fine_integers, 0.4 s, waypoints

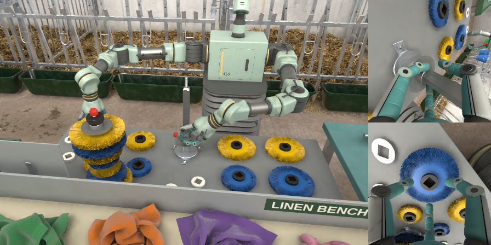R 428 -619 72, 0 0 -100, -23 97 0, 74, tips 0 -45 147, 39 22 147, -39 22 147. L 498 -211 95, -12 -72 -69, 32 -68 66, 43, tips 0 29 147, 8 -3 146, -44 -26 150. Base. Camera 1411 -115 807, -82 -9 -57, -11 99 0
42790,-61866,7231,3598,-31202,34,7355,0,-4545,14657,3859,2207,14682,-3857,2206,14682,49849,-21103,9494,23239,3208,-3064,4318,0,2851,14663,842,-342,14650,-4408,-2601,14992,0,0,0

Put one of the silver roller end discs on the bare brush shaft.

42758,-61925,7192,3599,-31202,31,7399,0,-4621,14576,3895,2217,14686,-3895,2216,14686,49734,-21151,4053,23256,3222,-3058,2771,0,2887,14645,148,-574,14453,-3742,-2194,14967,8,15,1
